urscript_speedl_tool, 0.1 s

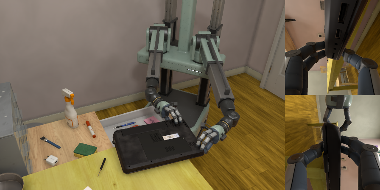R 166 745 898, 47 10 -88, 5 -100 -8, 24, tips 0 -20 145, 12 22 147, -12 21 145. L 243 744 738, -71 10 -69, 7 100 7, 24, tips 0 21 145, 12 -20 142, -12 -20 147. Camera 1000, 0 55 84, 100 -1 0

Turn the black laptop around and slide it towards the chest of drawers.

speedl(in_tool([0.000, 0.000, 0.000, 0.00, 0.00, 0.00]), a=5) # right
rq_move(236) # right
set_thumb([0.000, 0.000, 0.000]) # right
set_index([0.000, 0.000, 0.000]) # right
set_middle([0.000, 0.000, 0.000]) # right
speedl(in_tool([0.000, 0.000, 0.000, 0.00, 0.00, 0.00]), a=5) # left
rq_move(237) # left
set_thumb([0.000, 0.200, 0.130]) # left
set_index([0.000, -0.120, 0.040]) # left
set_middle([0.000, -0.150, 0.080]) # left
